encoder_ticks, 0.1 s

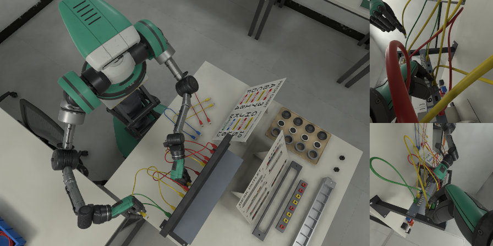R joints 47 52 -7 81 102 -80 -118, 606 -347 281, 79 20 -58, -25 97 0, 2, tips 17 34 123, 20 57 126, 7 45 63, -10 43 56, -22 42 51. L joints 61 5 -56 82 19 -50 -32, 644 -123 195, 78 9 -62, -19 98 -9, 2, tips 15 -34 124, 16 -57 126, 7 -45 62, -10 -43 56, -22 -41 51. Torso joints 228. Base. Camera 730 -220 1310, -26 25 -93, 70 71 0
2586,2635,1967,2971,3205,1136,705,2,17,34,123,20,57,126,7,45,63,-10,43,56,-22,42,51,2744,2104,1414,2982,2267,1479,1689,2,15,-34,124,16,-57,126,7,-45,62,-10,-43,56,-22,-41,51,228,0,0,2048

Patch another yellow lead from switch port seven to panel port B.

2588,2634,1965,2969,3205,1135,704,0,21,50,117,20,39,118,7,45,63,-10,43,55,-21,42,51,2745,2104,1415,2977,2268,1482,1687,0,17,-54,117,19,-37,118,7,-45,62,-10,-43,56,-22,-41,50,228,0,0,2048
